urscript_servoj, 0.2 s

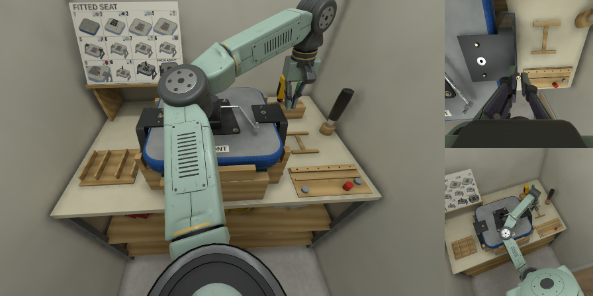R joints -13 107 79 75 75 102 117, 744 -272 985, 1 -6 -100, -4 -100 6, 7. Torso joints 599. Base. Head -4 47. Camera 235 -5 1328, 68 -5 -73, -7 -100 0
servoj([-0.2231, 1.8715, 1.3786, 1.3035, 1.3078, 1.7724, 2.0401])
rq_move(239)
set_torso([0.599])
set_base([0.000, 0.000, 0.0000])
set_head([-0.0693, 0.8196])

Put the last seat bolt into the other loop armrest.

servoj([-0.3157, 1.8749, 1.3627, 1.3145, 1.3061, 1.7935, 2.0997])
rq_move(243)
set_base([0.000, 0.000, -0.0002])
